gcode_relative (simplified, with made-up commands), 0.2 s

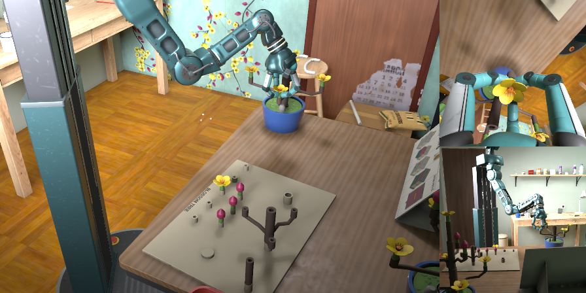R 538 102 173, 0 0 -100, -86 50 0, 7, tips 0 -16 136, 8 5 136, -10 6 136. Base. Camera 248 -1156 824, 7 83 -55, 100 -8 0

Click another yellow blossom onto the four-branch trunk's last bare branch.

G91 G1 X0.0 Y0.0 Z0.0 A0.0 B0.0 C0.0 S9.3
M100 (thumb) 0.0 -19.5 15.6
M100 (index) 19.4 11.5 19.2
M100 (middle) -18.4 10.5 19.1
